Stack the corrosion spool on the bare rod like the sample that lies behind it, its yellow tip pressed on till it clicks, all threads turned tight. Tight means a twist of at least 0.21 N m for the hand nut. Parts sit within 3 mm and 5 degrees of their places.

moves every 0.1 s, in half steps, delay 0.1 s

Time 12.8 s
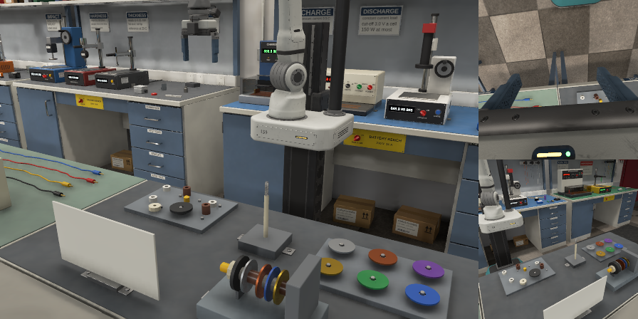C519 R467530593500600500585500447110e544448639

hold
B503500502
B509500507
B519500515
B528501526
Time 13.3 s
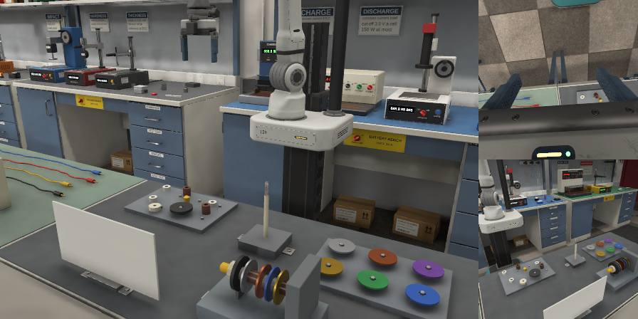C519 R466530590500600499585500448110e543448636

B537501536
B544501544
R502500499 B550502551
B553503557
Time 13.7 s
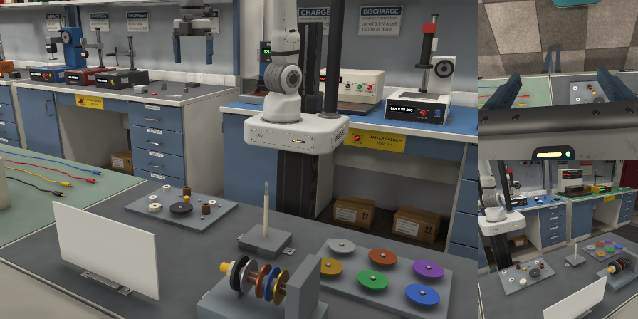C519 R462530569500600499589500454110e536448621

B554503559
B553504559
B550505555
B545505550
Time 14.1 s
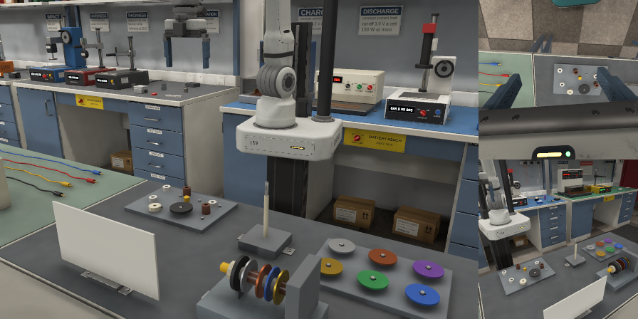C519 R462530539500600500594500466110e529448600

B539506541
B531507530
B521507517
R499498504 B511508501
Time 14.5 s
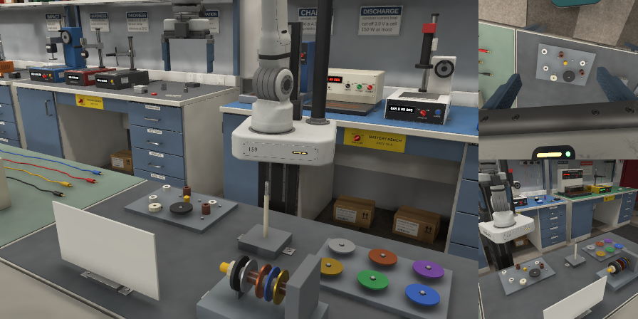C519 R466531519500600500597500476110e526448587

hold
hold
hold
hold
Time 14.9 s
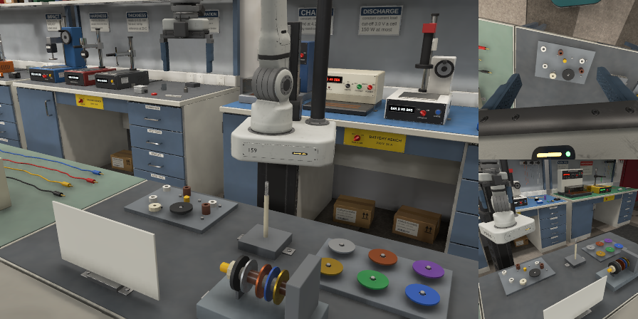C519 R465530519500600500597500475110e526448586

R500502500500502500460 B500500500
R503510493502510500460
R505520487504524499460
R508540472507544496500
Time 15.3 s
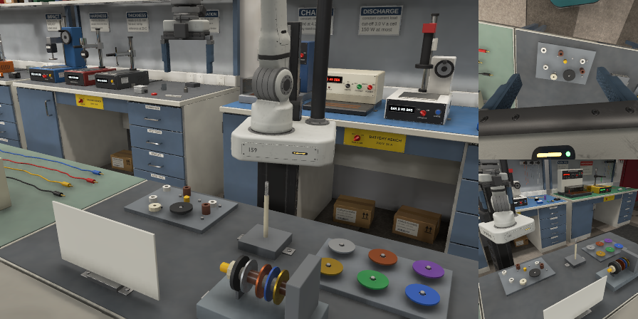C519 R466532519500600501595500468101e524448585

R512558461511562494460
R515568456512572491460
R515570454512576491460
R517570453510578490463
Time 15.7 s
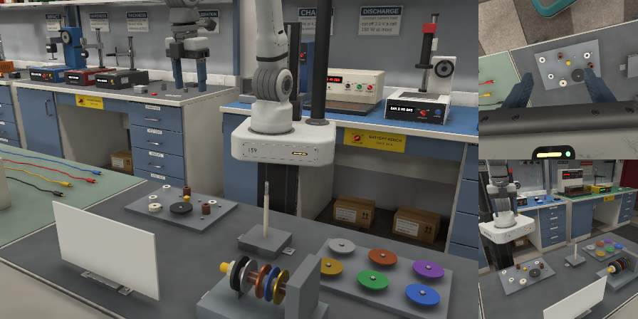C519 R469545510507599507570500428065e516450573

R516570451508578488500
R516568451505578487500
R516568451505578485500
R517570453503576485500
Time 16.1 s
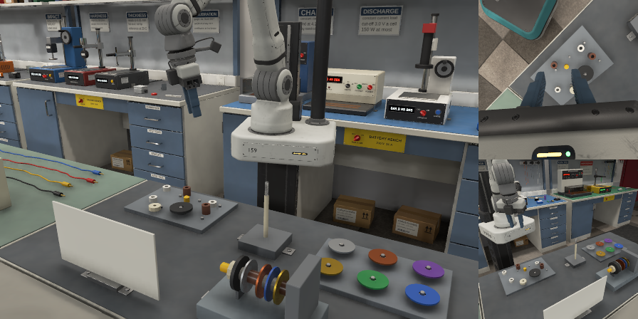C519 R472559500521598505522500403037e507454561

R515570454501576485500
R517570453497578486500
R516572451495578485500
R516578450493578485500
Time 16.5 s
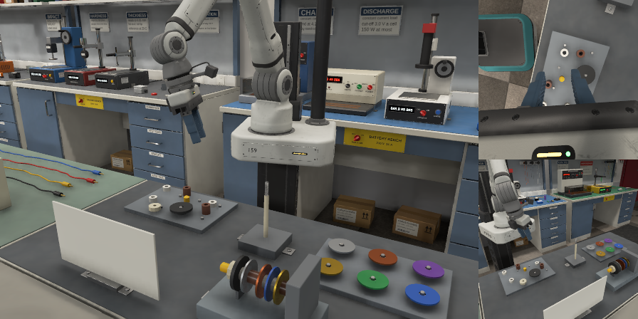C519 R475574490530595490469500405037e501459553

R515584448493576487500
R516588450492568490500
R515586454492556493500
R511570467493538495500
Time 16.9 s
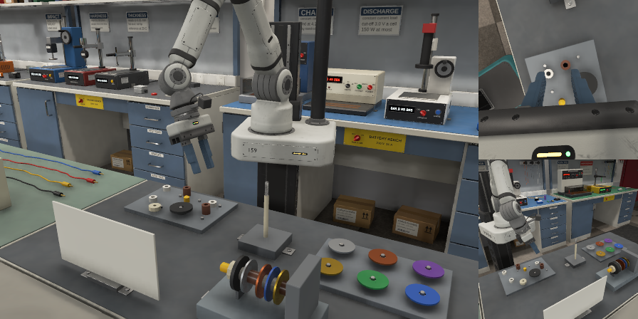C519 R478591480529592472429501430037e495465544

R506548480496522499500
R502522491498510500500
hold
hold
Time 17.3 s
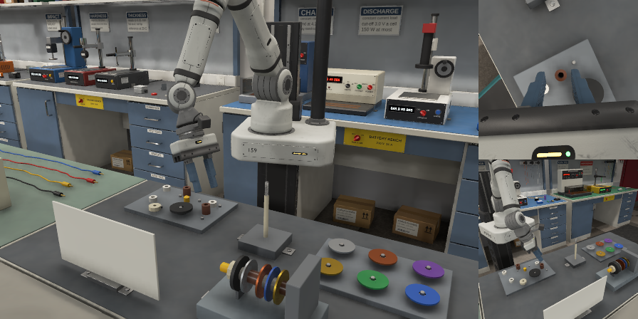C519 R479598477526591467422500438037e494468540

hold
R500516500
R500532498
R499548496
R497552497
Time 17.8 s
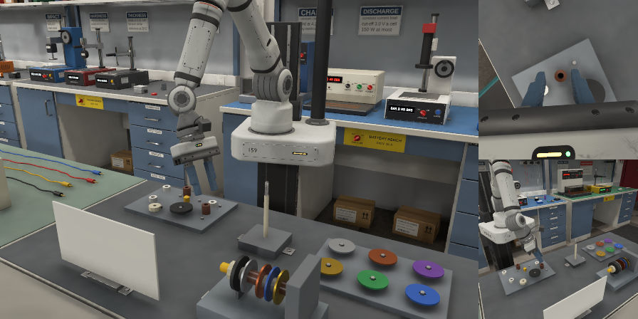C519 R479602476526591467422500438037e492471536

R500546500
R500534500
R500516502
hold
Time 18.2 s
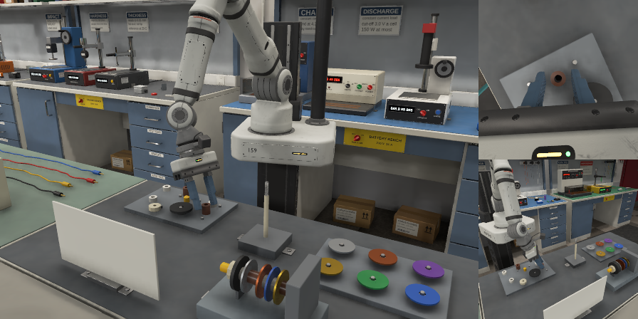C519 R479610476526591467422500438037e489476532

hold
hold
hold
R500500500500500500479
hold
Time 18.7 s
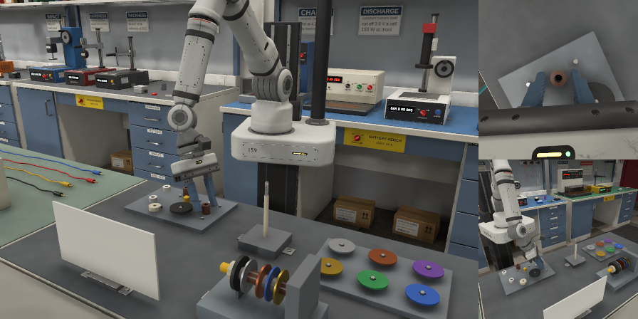C519 R478610476526591467422500438037e489476532

hold
hold
hold
hold
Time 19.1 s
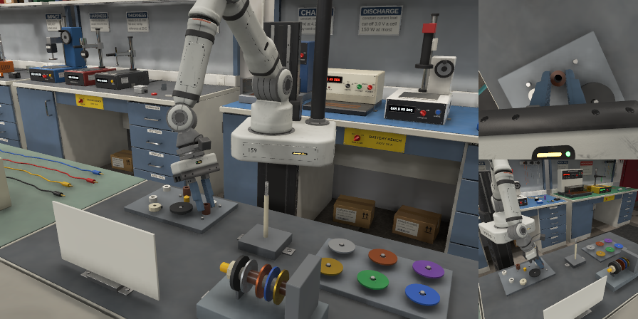C519 R478611476526591467422500438021e489476532

R500490500
R500476500
R505452495
R515428486
R531414471
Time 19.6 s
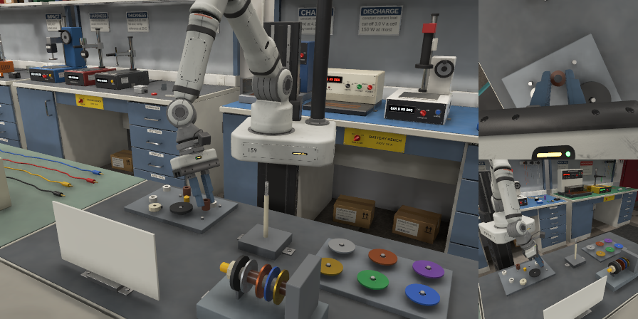C519 R479604476526591467422500438021e493471536

R546416457
R558424447500498498500
R563426443
R565426441
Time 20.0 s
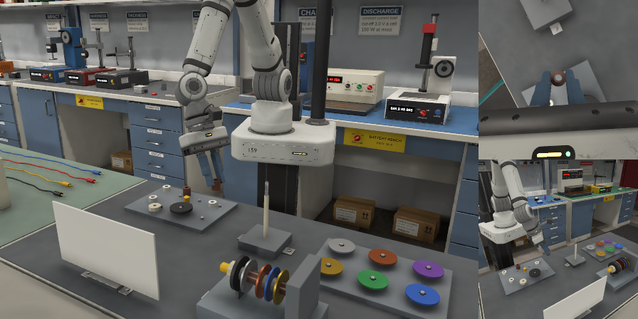C519 R489588467527591468422500437021e503464541

R565426441
R567436439498498500500
R570452436
R563470441
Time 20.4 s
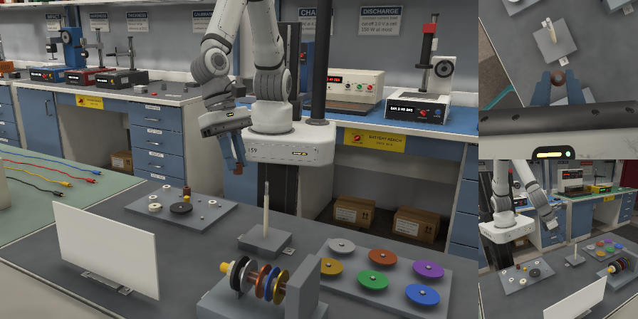C519 R502574455527591467423500436021e512462541

R548488457
R529498475
R512500489
hold
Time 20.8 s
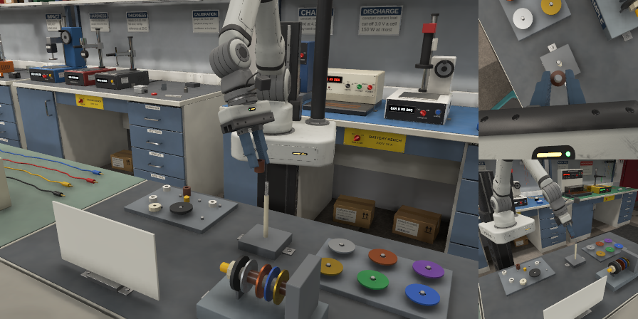C519 R511571447527591467423500436021e515463538

hold
hold
R508504490
R514510481
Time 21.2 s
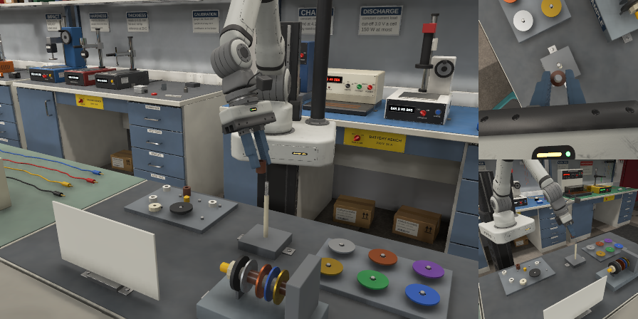C519 R511571447527591467423500436021e515463538

R516518478
R511520483
R507524492
R503528497
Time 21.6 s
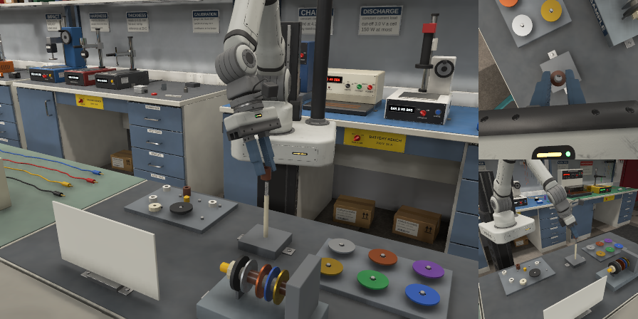C519 R514575443527591467423500436021e515466534

R500542500
R500558500
R500570500
R500574500
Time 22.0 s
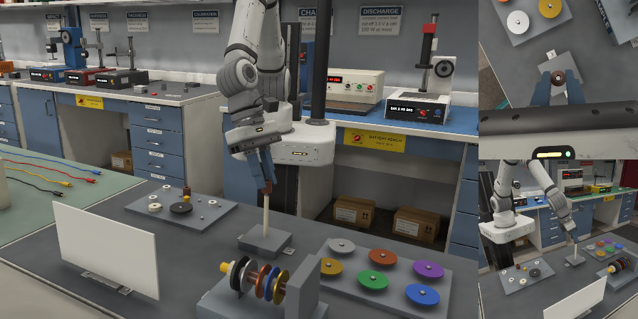C519 R514585442527591467423500436021e514470528

R500574502
R500574502
R500570502
R498562502
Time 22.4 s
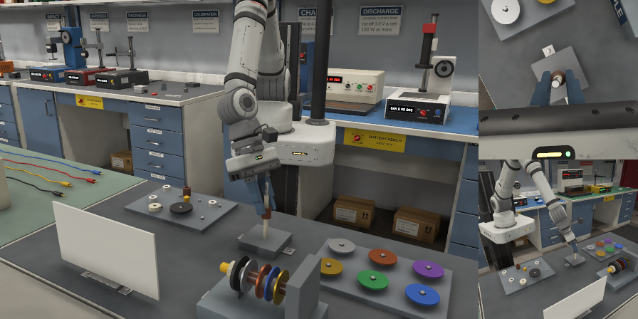C519 R514600442527591467423500436021e512477520

R498544502
R500526500
R500510500
R500504500
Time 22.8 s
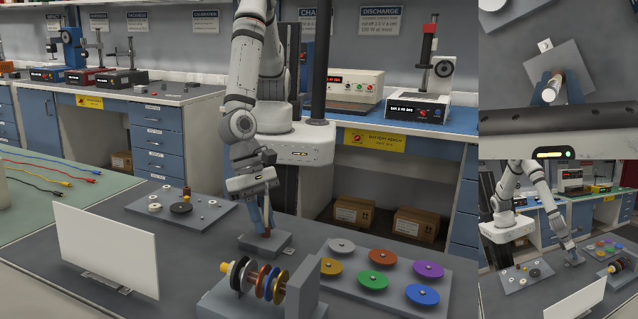C519 R514608442527590467423500436020e511481517

hold
hold
R500502502502500500540
R500500502502500500540
R500500500500500500540
